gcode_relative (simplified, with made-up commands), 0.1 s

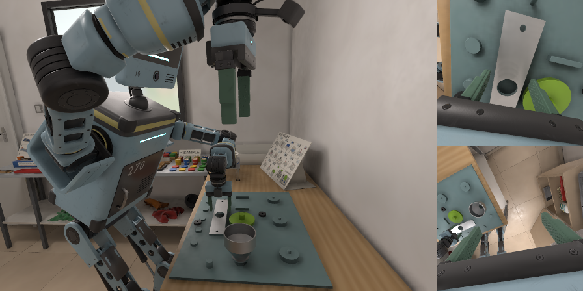R 569 -348 493, 0 0 -100, 0 -100 0, 110. L 378 130 45, 0 7 -100, 98 17 1, 71. Base. Camera 644 -705 517, -29 93 -21, 96 29 -4

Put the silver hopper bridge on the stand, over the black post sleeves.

T2 G91 G1 X0.2 Y0.5 Z-3.6
